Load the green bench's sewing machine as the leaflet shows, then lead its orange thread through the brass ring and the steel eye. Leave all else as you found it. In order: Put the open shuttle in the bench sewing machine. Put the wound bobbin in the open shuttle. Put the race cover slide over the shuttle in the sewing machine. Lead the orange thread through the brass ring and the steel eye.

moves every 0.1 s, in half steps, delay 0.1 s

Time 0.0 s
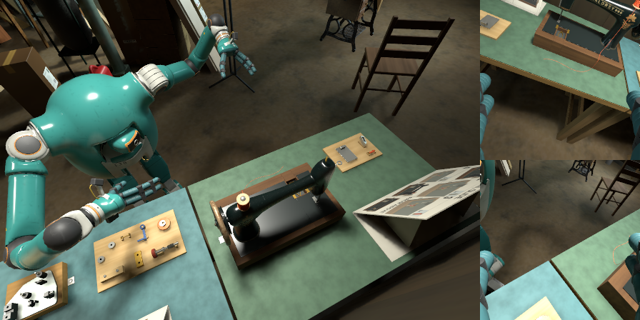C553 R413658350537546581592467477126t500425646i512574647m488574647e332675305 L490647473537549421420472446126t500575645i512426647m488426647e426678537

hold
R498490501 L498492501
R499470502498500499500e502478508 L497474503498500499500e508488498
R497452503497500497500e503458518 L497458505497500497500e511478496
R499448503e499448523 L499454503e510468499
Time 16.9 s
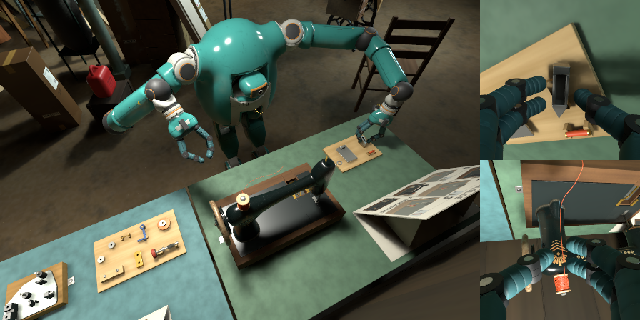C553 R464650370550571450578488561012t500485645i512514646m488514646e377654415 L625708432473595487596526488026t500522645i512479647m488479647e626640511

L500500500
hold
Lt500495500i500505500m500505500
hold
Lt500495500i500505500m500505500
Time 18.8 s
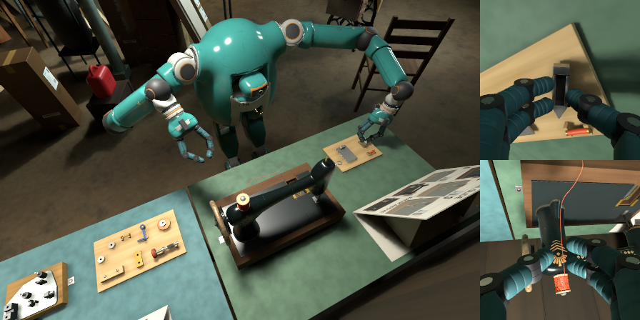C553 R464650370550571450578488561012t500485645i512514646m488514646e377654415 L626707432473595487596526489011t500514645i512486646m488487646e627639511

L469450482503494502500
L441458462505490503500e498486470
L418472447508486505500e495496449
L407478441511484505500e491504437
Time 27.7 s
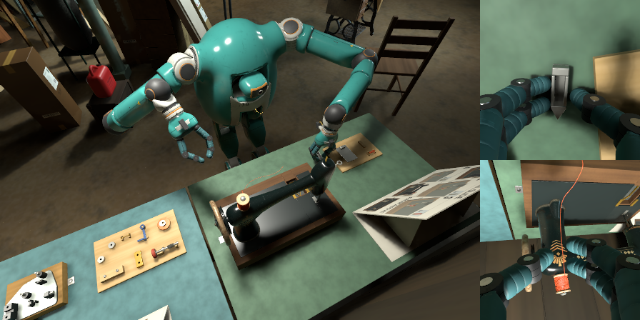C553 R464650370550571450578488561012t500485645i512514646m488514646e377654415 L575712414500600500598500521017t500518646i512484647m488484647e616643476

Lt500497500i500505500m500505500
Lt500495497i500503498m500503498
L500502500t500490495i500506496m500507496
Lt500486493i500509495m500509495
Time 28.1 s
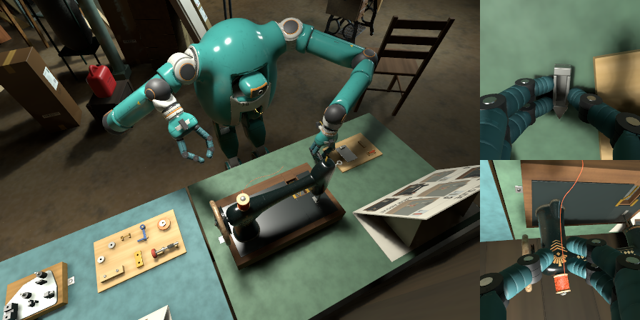C553 R464650370550571450578488561012t500485645i512514646m488514646e377654415 L575712414500600500598500521012t500516646i512486647m488486647e616643476

hold
Li500510497
Lt500488495m500510496
hold
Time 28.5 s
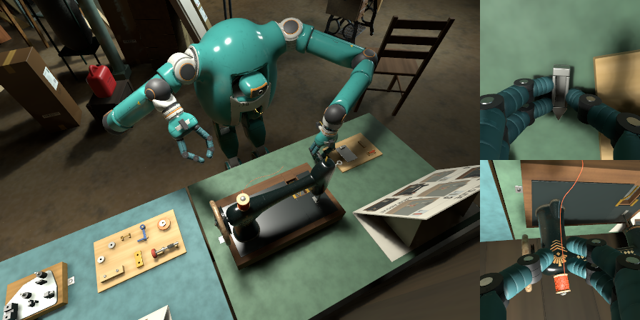C553 R464650370550571450578488561012t500485645i512514646m488514646e377654415 L575712414500600500598500521011t500514645i512486646m488486646e615643476

hold
L500488500
L500476500
L498460496
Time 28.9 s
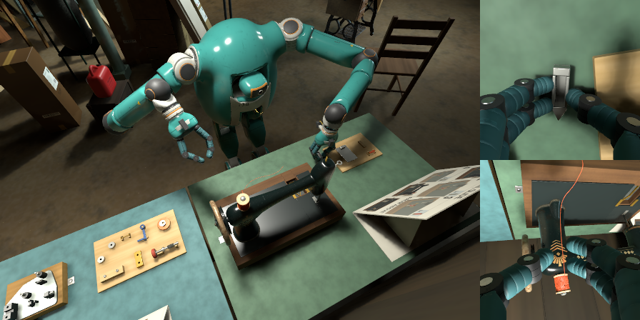C553 R464650370550571450578488561012t500485645i512514646m488514646e377654415 L575711414500600500598500521011t500514645i512486647m488486646e616643476

L494446491497498501500
L485434476497494501500
L471432460497490501500
L459440445497488501500
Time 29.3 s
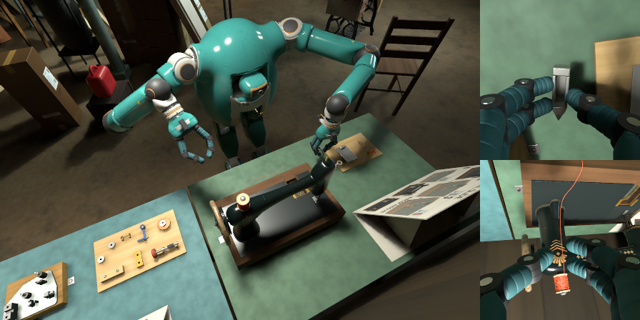C553 R464650370550571450578488561012t500485645i512514646m488514646e377654415 L573698410500600498597501524011t500514645i512486647m488486646e615638474

L451452433496488500500
L442472427496488500500
L439490425497488498500
L437500424495488497500e431494434
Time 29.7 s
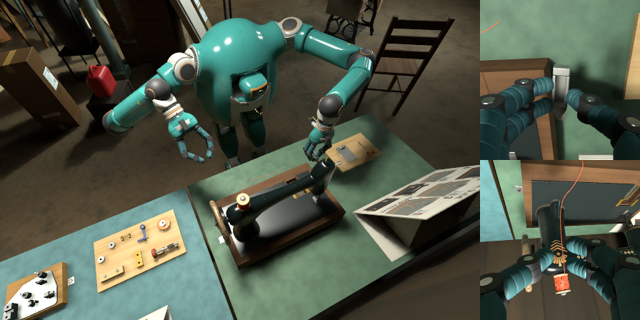C553 R464650370550571450579488561012t500485645i512514646m488514646e377653415 L561690395500600496594501533011t500514645i512486647m488486646e606634461

L436504426495488497500
L442510432495490497500
L449516439497494498500
L460518448
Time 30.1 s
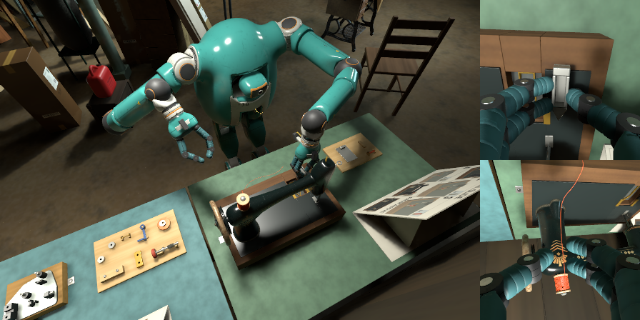C553 R464650370550571450579488561012t500485645i512514646m488514646e377653415 L548691379503600493591500541011t500514645i512486647m488486646e589634447

L469522459
L481520471
L489512481
L495506490
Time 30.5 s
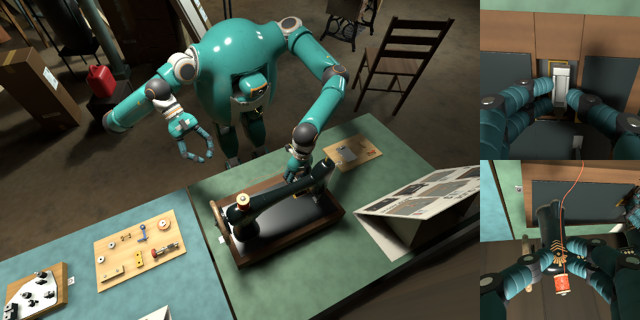C553 R464650370550571450579488561012t500485645i512514646m488514646e377653415 L542695371504600493591500541011t500514645i512486647m488486646e577636441

hold
Li500511496m500510497
hold
hold
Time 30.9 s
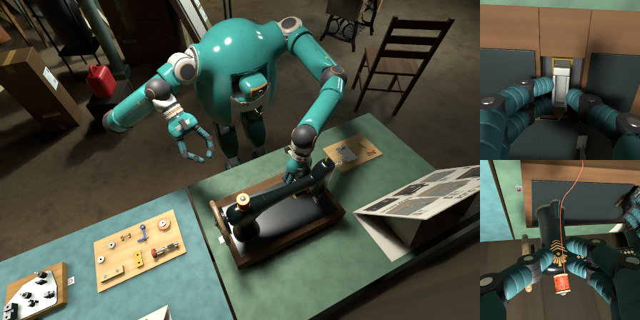C553 R464650370550571450578488561012t500485645i512514646m488514646e377654415 L542696370504600492591500541011t500514645i512487647m488486646e575637440

L501502498500498500500
L502506497502498501500
L502510497
L502510497502498501500
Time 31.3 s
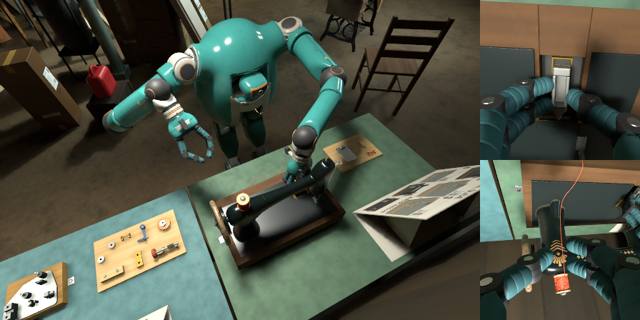C553 R464650370550571450578488561012t500485645i512514646m488514646e377654415 L542696370503600493591500542011t500514645i512487647m488486647e575637440

L501508498
L500506500
hold
hold
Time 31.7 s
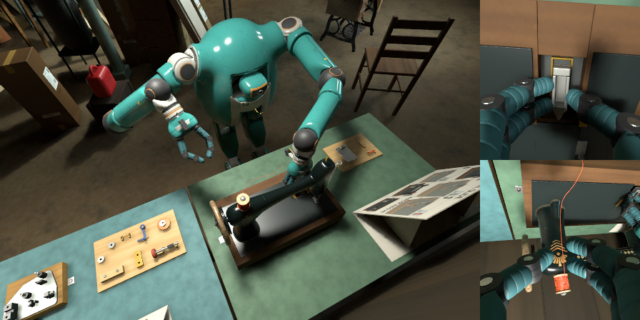C553 R464650370550571450578488561012t500485645i512514646m488514646e377654415 L543698369503600493591500543011t500514645i512487647m488486647e574638440

hold
Lt500494498i500506498m500505498
Lt500499500i500501500m500501500
Lt500501500i500498500m500498500
Lt500502500i500498500
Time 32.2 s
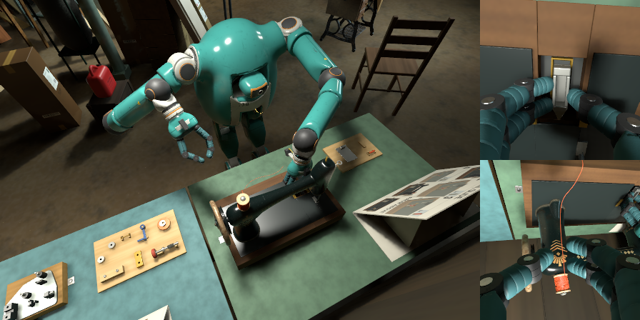C553 R464650370550571450578488561012t500485645i512514646m488514646e377654415 L543698369503600493591500542012t500516646i512486647m488486647e574638440

Lm500498500
hold
Lt500500499m500498500
hold
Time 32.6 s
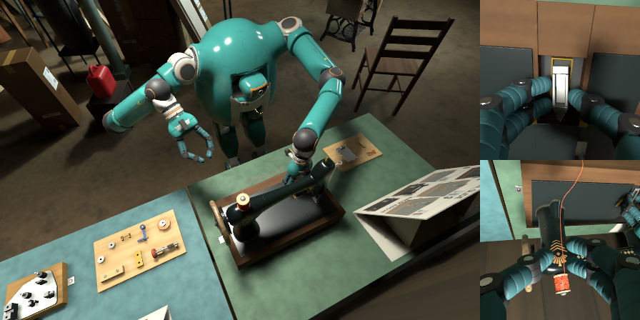C553 R464650370550571450578488561012t500485645i512514646m488514646e377654415 L543698369503600493591500543014t500516645i512484647m488486646e574638440

hold
Lm500497501
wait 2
L498500499t500497501i500505500m500503501
L498498499m500504500
Lt500497501m500504500
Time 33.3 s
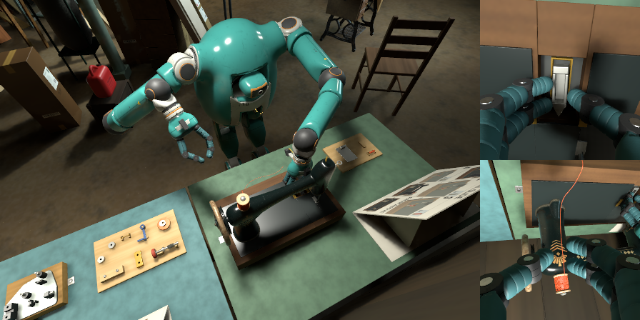C553 R464650370550571450578488561012t500485645i512514646m488514646e377654415 L542698369503600493591500543012t500515645i512486647m488486647e574638440

L499498497t500499499i500502499m500502499
Lt500495498i500505498m500505498
Lt500498500i500502500m500501500
Lt500495499i500504499m500503499
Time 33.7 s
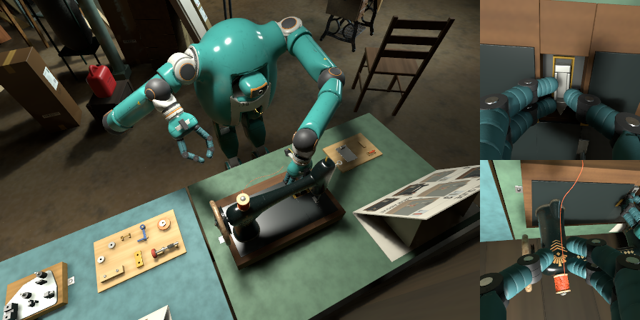C553 R464650370550571450578488561012t500485645i512514646m488514646e377654415 L542698369503600493591500542004t500511644i512491646m488490645e574638440

L500500500t500492497i500506498m500505498
Lt500501501i500498501m500499501
Lt500504502
hold
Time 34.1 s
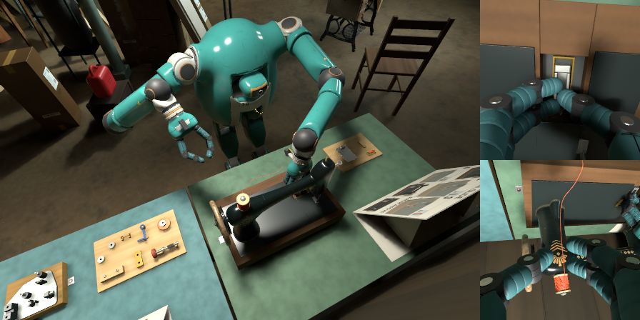C553 R464650370550571450578488561012t500485645i512514646m488514646e377654415 L542698369503600493591500542000t500508644i512493646m488492645e574638440

hold
L500504500t500503501i500499500
hold
L500502500
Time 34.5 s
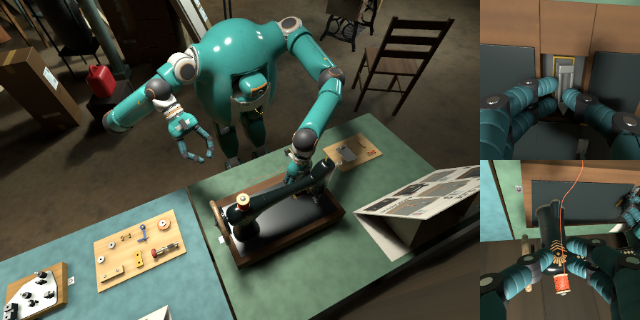C553 R464650370550571450578488561012t500485645i512514646m488514646e377654415 L542698369503600493591500542005t500512645i512490647m488490647e574638440

Lt500499500
L500500500t500499500
hold
L500502500
L499502502
hold
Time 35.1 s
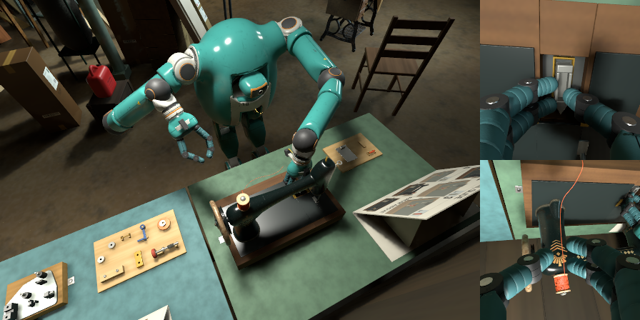C553 R464650370550571450578488561012t500485645i512514646m488514646e377654415 L542698369503600493591500542005t500512646i512490647m488490647e574638440

L499502502
L499502502
L499502502
hold
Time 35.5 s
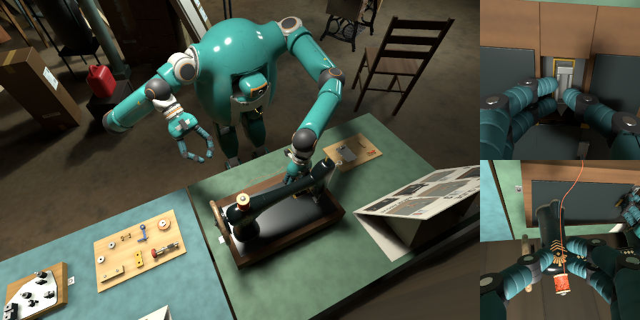C553 R464650370550571450578488561012t500485645i512514646m488514646e377654415 L542698369503600493591500543005t500511646i512490647m488490647e574638440

L499502502
hold
hold
L500502500
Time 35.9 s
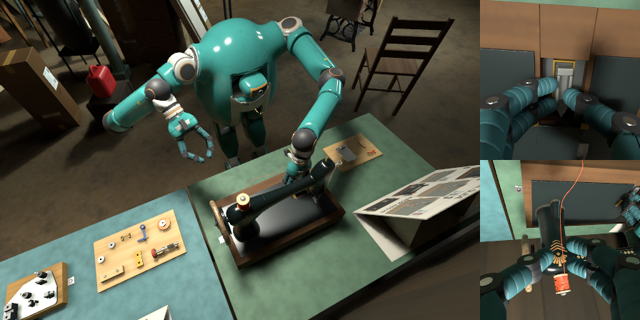C553 R464650370550571450578488561012t500485645i512514646m488514646e377654415 L542698370503600493591500542005t500511646i512490647m488490647e574638440

hold
hold
L500502500
hold
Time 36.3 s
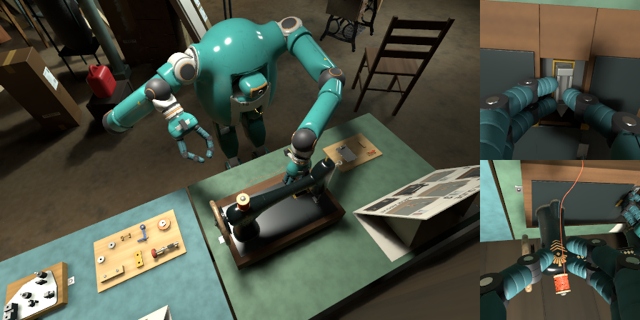C553 R464650370550571450578488561012t500485645i512514646m488514646e377654415 L542698370503600493591500542005t500511646i512490647m488490647e574638440

Lt500501500
L501502503
hold
L501502503
